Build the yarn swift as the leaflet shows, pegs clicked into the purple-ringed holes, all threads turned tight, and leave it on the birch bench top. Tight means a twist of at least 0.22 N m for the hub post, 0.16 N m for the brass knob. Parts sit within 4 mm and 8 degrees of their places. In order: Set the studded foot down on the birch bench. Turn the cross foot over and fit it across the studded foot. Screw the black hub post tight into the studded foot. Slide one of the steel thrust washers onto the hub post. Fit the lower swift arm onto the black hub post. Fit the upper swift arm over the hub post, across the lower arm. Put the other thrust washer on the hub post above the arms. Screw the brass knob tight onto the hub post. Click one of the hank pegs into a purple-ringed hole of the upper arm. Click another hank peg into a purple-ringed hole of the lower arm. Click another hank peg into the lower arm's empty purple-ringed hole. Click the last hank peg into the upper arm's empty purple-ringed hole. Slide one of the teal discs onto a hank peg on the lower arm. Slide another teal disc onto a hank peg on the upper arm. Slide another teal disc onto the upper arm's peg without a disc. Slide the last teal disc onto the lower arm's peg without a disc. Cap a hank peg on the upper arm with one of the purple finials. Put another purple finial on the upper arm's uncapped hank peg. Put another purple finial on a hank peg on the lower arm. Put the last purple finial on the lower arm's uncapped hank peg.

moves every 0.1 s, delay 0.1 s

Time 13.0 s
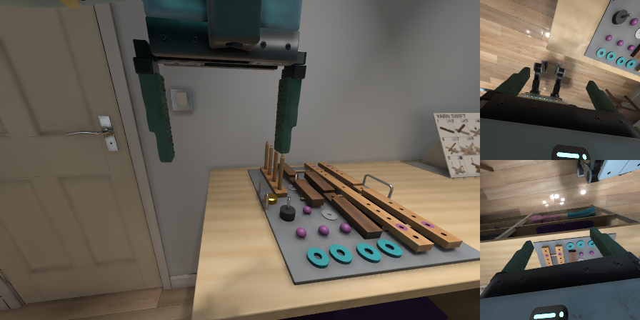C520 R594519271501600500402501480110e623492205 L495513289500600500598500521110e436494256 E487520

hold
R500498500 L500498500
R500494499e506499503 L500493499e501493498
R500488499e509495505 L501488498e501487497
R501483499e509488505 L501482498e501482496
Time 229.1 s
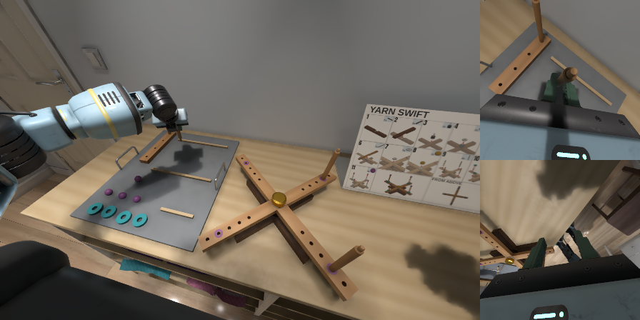C543 R611567270478597489546500411056e639539206 L437590394487578561598501519013e393542303 E514543

L552493474500516499500e505496503
L552493474499516500500
L552493474499516500500
L552495474500515500500
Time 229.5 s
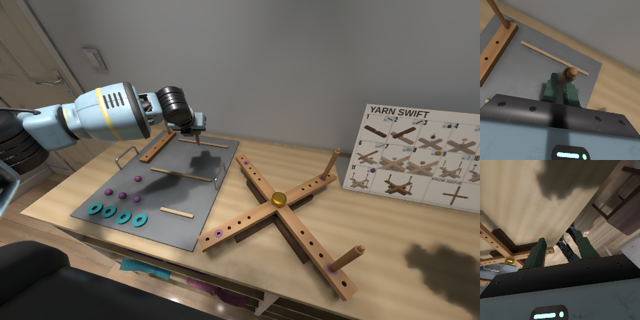C543 R611566270479597489546500411056e639539206 L462587381504579561600501492013e396540305 E514543

L551495474500515500500e517495508
L552496473500516500500e518494508
L552496473500516500500e519497508
L551499474500515500500e523500509
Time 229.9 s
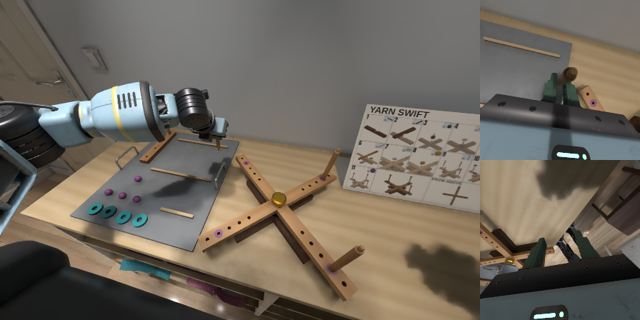C543 R611567270479597489546500411056e639539206 L484585369518579559595501470013e404539309 E514543

L549499475500514499500e523499508
L539499480500512499500
L526500486500508500500
L514501492499504500500
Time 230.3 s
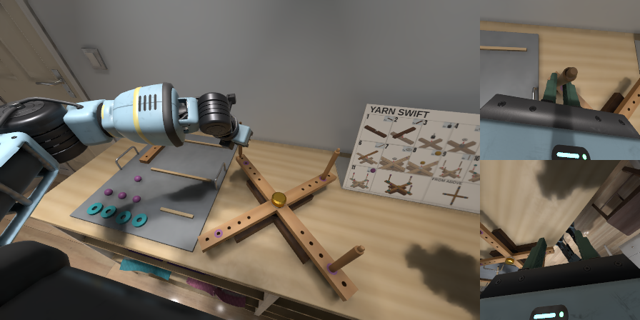C543 R611566270478597489546500411056e639539206 L503584359530578554588500452013e413539312 E514543

hold
hold
hold
hold
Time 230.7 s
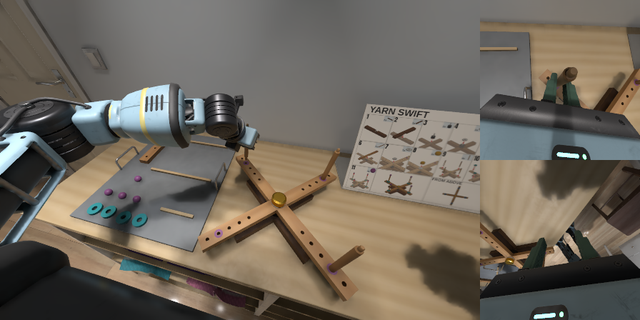C543 R611566270479597489546500411056e639539206 L505584358531579553587500450013e414539312 E514543

hold
L499504499
L499507497
L499508497
L500506499
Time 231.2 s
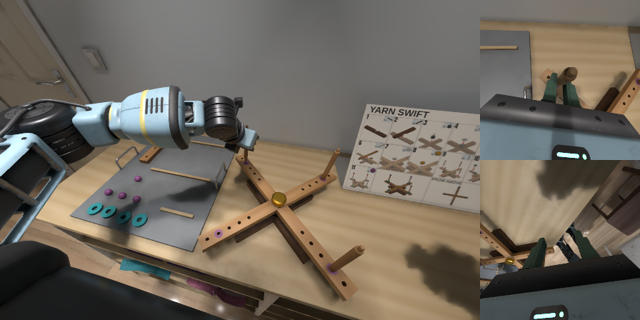C543 R611566270478597489546500411056e639539206 L505586358531579553587500450013e413540312 E514543

L501505502
L501504503
L501505501
L500507500
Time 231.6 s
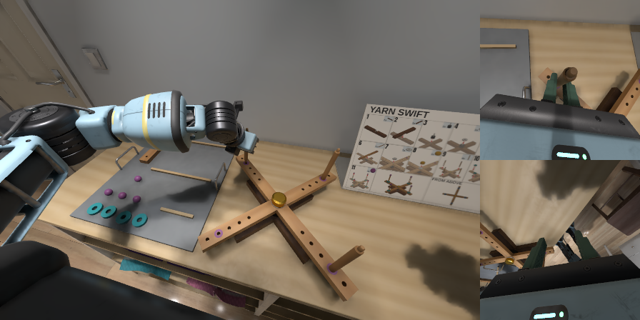C543 R611566270478597489546500411056e639539206 L505588358531579553587500450013e413541312 E514543

hold
hold
L500500500
hold
hold
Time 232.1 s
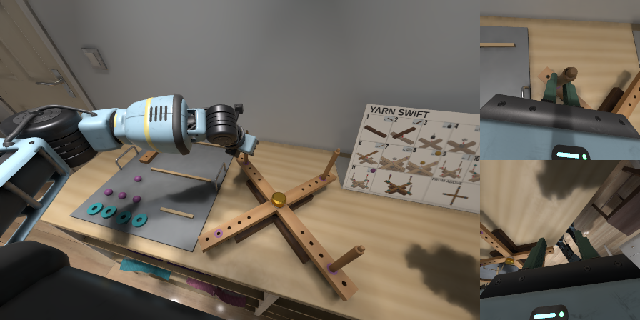C543 R611566270478597489546500411056e639539206 L505590358531579553587500450013e414542312 E514543

L499505500
L499510501
L499512502
L499511502
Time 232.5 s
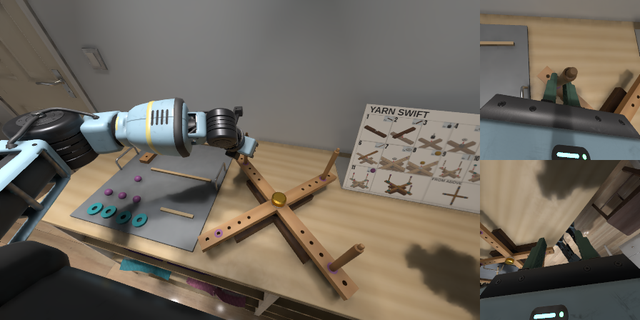C543 R611566270478597489546500411056e639539206 L505593358531579553587500450013e413544312 E514543

L499511501
L499513501500500501500
hold
L499511501
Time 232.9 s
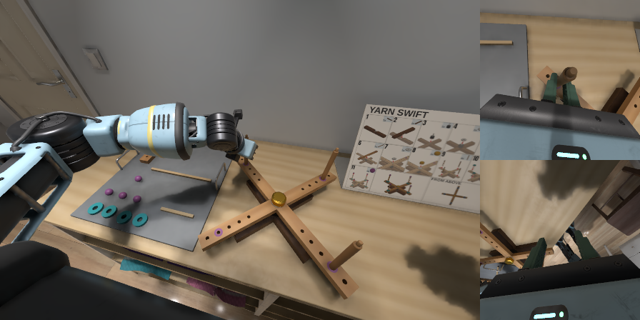C543 R611567270479597489546500411056e639539206 L505594359532578554587499450013e413545312 E514543

L499504500e503496501
L499497500
L500492498
L501489497
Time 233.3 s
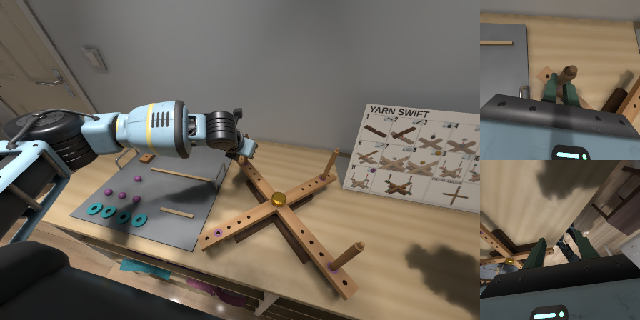C543 R611566269478597489546500411056e639539205 L505593358531579554587500450013e413543312 E514543

L501490498
hold
hold
hold
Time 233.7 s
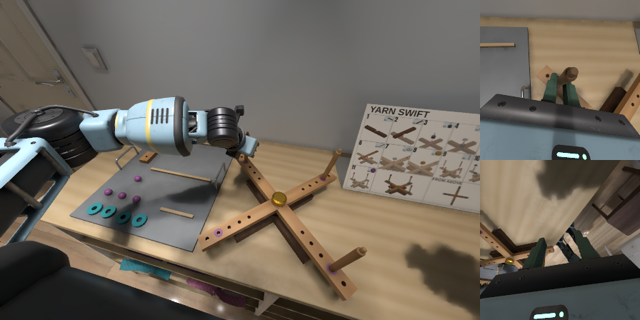C543 R611566269478597489546500411056e639539205 L505591357530579554586502450013e414542312 E514543

hold
L499502500
L499505501498500499527
L499504500
hold
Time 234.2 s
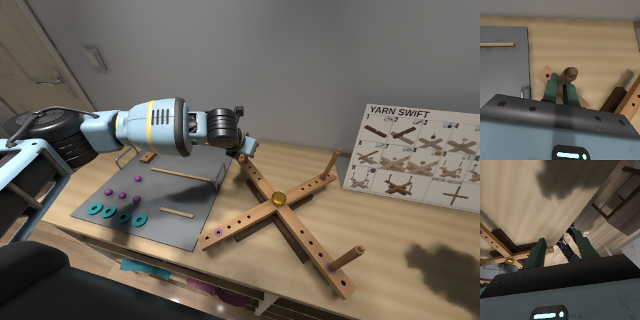C543 R611566269478597489546500411056e639539206 L505592358530579553586501450013e414543312 E514543

hold
hold
hold
hold
L500501500
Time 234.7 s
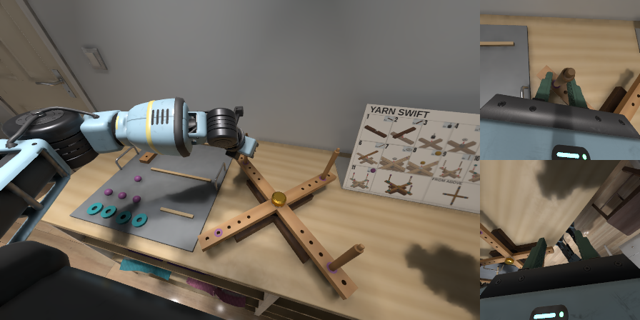C543 R611566269478597489546500411056e639539206 L505592358531579553586500450037e414543312 E514543

hold
hold
hold
L495490492
L488480484501499500500
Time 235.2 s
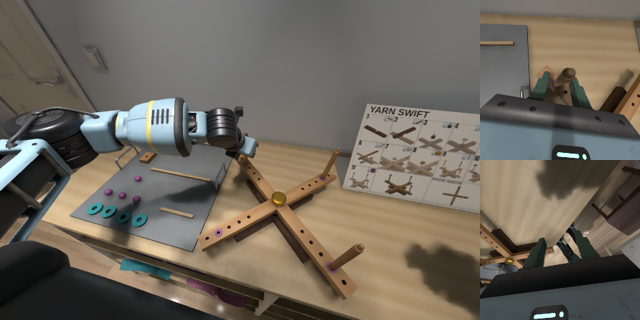C543 R611566269478597489546500411056e639539206 L505592357530579553586500450040e414543312 E514543

L476482480502496499500e476489492
L465492483502493499500e470495489
L456500502502489499500e467500487
L452504523503486498500e471504487
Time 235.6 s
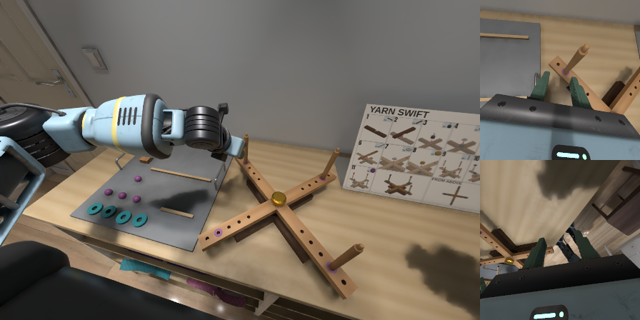C543 R611566270478597489546500411056e639539206 L493586351527577557590500456040e404540309 E514543

L452505535503486498500e474505487
L453505537503488499500e478505488
L453504538503489500500e481504489
L453506537503489500500e484505490
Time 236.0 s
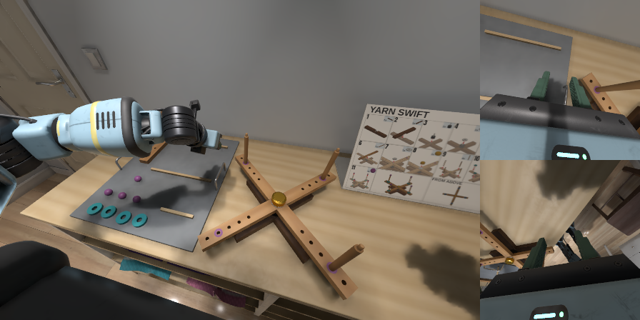C543 R611566269478597489546500411056e639539205 L473588365517574565597500475040e392541303 E514543

L454505538503488499500e488504492
L453505538503488499500e490504493
L453505537503489500500e494504496
L454504536503489500500e496504497
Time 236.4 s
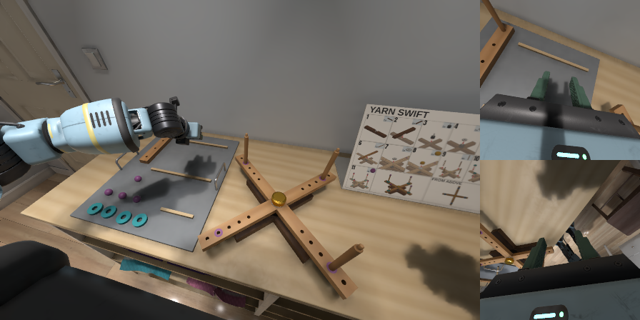C543 R611567270478597489546500411056e639539205 L450591384505571570600500494040e386544299 E514543

L454505537503489500500e499504499
L454504537504489500500e502504502
L454505536504489500500e504504503
L455505536503489500500e508504505
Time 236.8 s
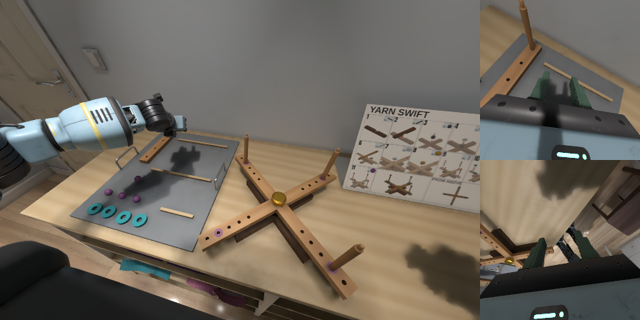C543 R611566269478597489546500411056e639539205 L430593400493567573599500510040e387545300 E514543

L457504534503489501500
L462505530503490501500
L473502522502493500500
L484502513501496500500
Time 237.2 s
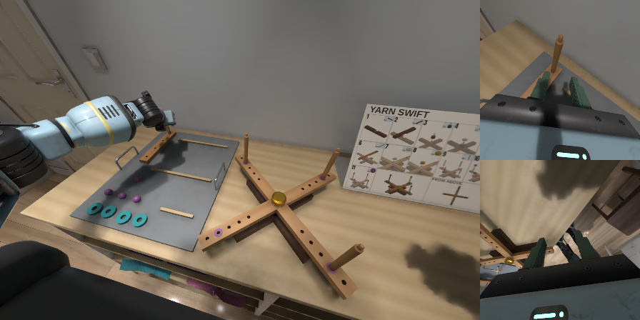C543 R611566269479597489546500411056e639539205 L414595413482565574597499524040e392548303 E514543

L494501506
L498500501
hold
hold
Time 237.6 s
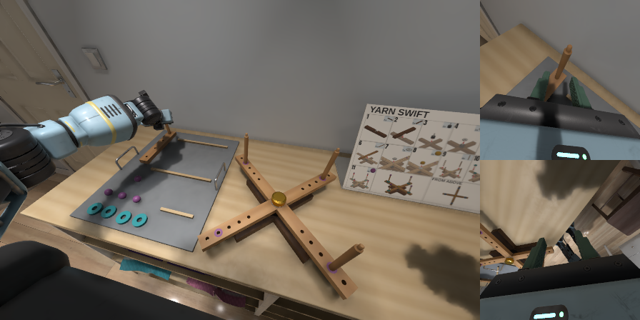C543 R611566270478597489546500411056e639539206 L412595414481564574597500525040e393548303 E514543

hold
L499506508
L497512516500499501500
L496515518
L496513516
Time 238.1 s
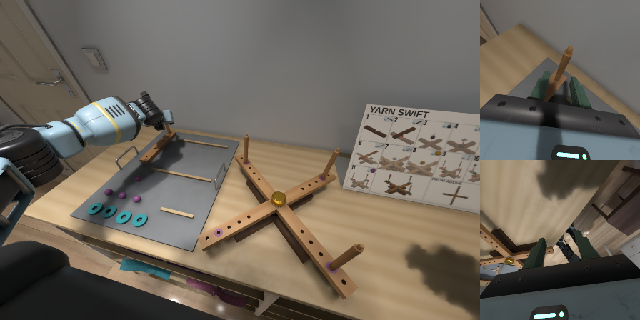C543 R611566270479597489546500411056e639539206 L411597417480564574597500526040e397550305 E514543

L496511514
L497510512
L498507507
hold
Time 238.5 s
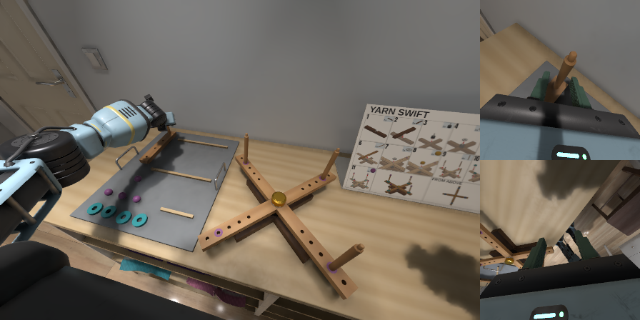C543 R611566270479597489546500411056e639539206 L409602424480564574597500526040e406553309 E514543

hold
L500500500500500500460
L500500500
hold
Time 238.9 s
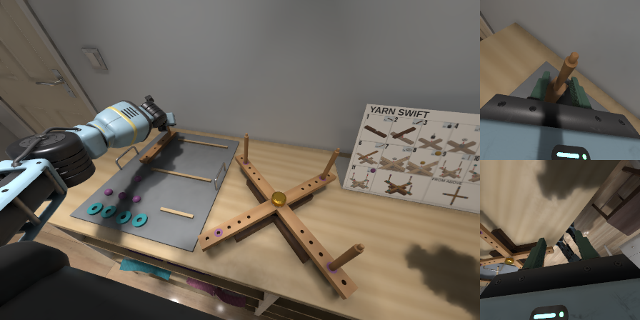C543 R611566270479597489546500411056e639539206 L409603424480564574597500526027e407554309 E514543

hold
hold
hold
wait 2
L500488500
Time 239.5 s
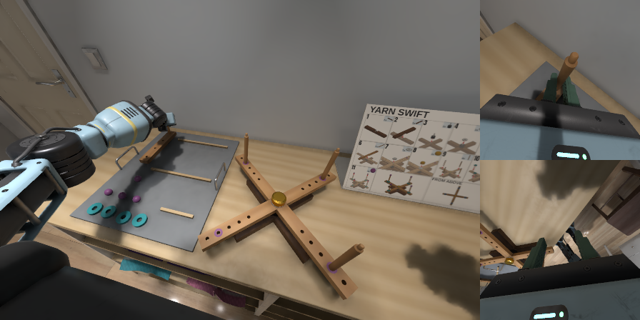C543 R611566270478597489546500411056e639539206 L409603424480564574597500526012e407554309 E514543

L501477498500501500500
L507476489500506500500e475483491
L515483478500512500500
L522489468500518500500
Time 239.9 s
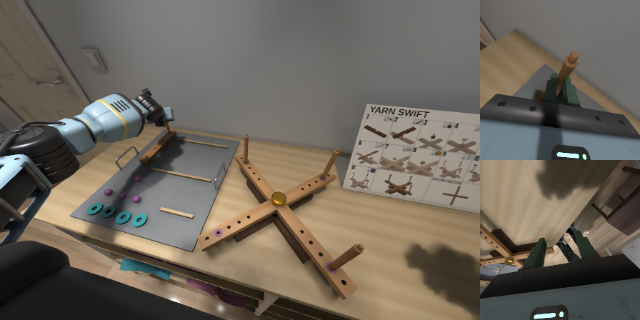C543 R611567270478597489546500411056e639539206 L412594420486564576598501518012e397548305 E514543

L527494461500522500500
L531496456500525500500
L534496452500527500500
L535496449500528500500
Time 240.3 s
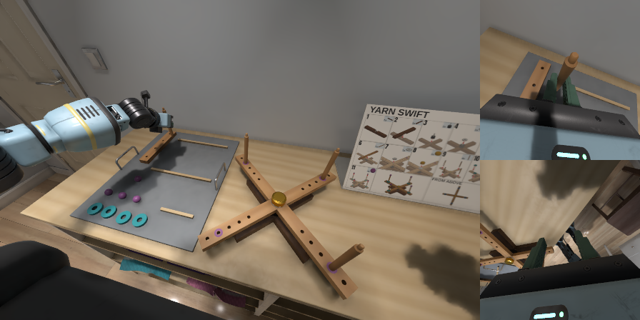C543 R611567270478597489546500411056e639539206 L423592404509564576599501488012e383547297 E514543

L536497447500528500500e474493475
L535497447499528500500
L535497447499528500500
L535496447500528500500
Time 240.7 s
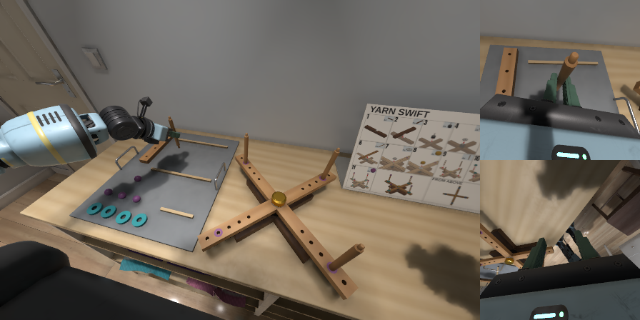C543 R611566269478597489546500411056e639539206 L438590381538564567586501450012e371544286 E514543

L535496446500528500500
L534496445500528500500
L533496445500529500500
L533497445499529500500
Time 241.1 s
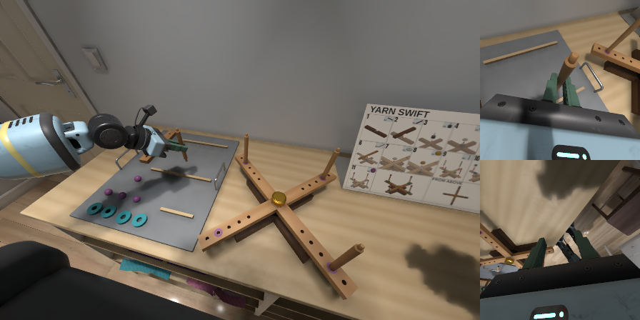C543 R611566269478597489546500411056e639539206 L452589358561564546560501420012e365544279 E514543

L533497445499528499500
L532496445500528499500e501499501
L531496444500528500500
L531496444500528500500
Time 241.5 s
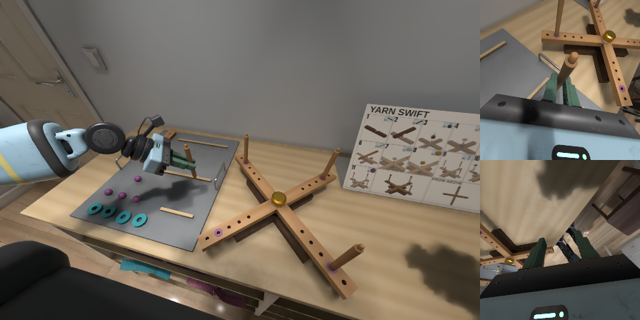C543 R611566270478597489546500411056e639539206 L465587334575564518522501403012e364545277 E514543

L531497444499528500500
L530497445499528500500
L529496445500528500500e515500520
L526496448500526500500e517498521
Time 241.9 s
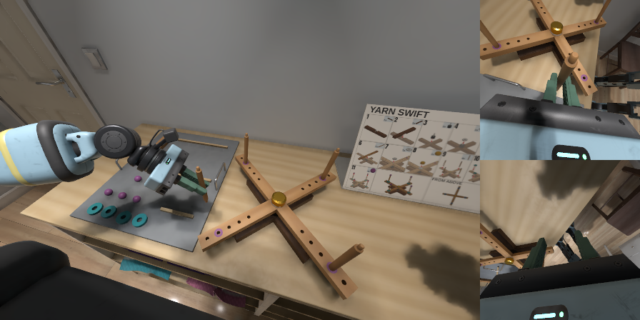C543 R611566269479597489546500411056e639539206 L478586310575564486481500402012e368546282 E514543

L523496453500523500500
L517497464499517500500
L510499479499511500500
L505500490500506500500
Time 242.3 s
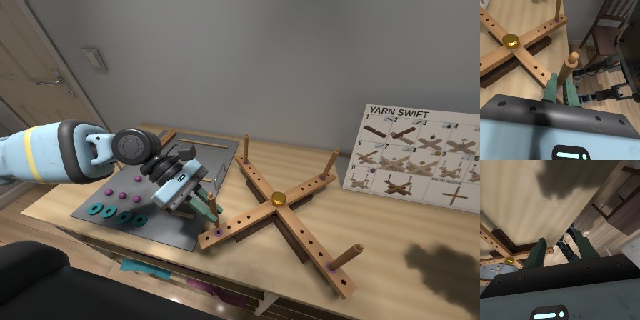C543 R611567270479597489546500411056e639539206 L487584292567564463451500413012e376546291 E514543

hold
hold
hold
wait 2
L498502501
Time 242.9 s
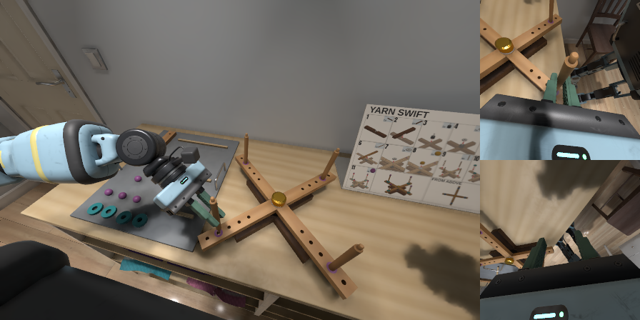C543 R611567270478597489546500411056e639539206 L487584291566564462450500414012e377546292 E514543

L496505501499500501500
L497507501
L499506500
L502505499
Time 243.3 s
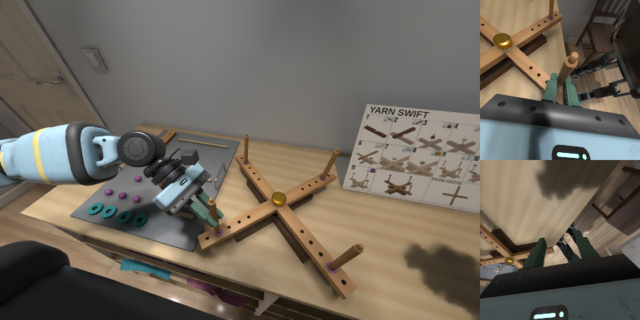C543 R611567270478597489546500411056e639539205 L486587291566564461450499414012e376547291 E514543

L503504499
L502505499
L500506500
L499505500
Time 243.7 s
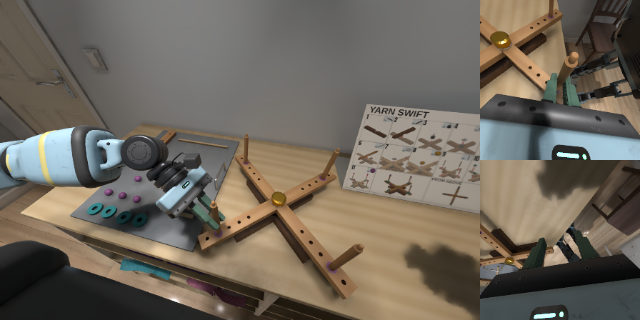C543 R611567270478597489546500411056e639539206 L487589291566564461450499414012e377548292 E514543

hold
hold
hold
hold
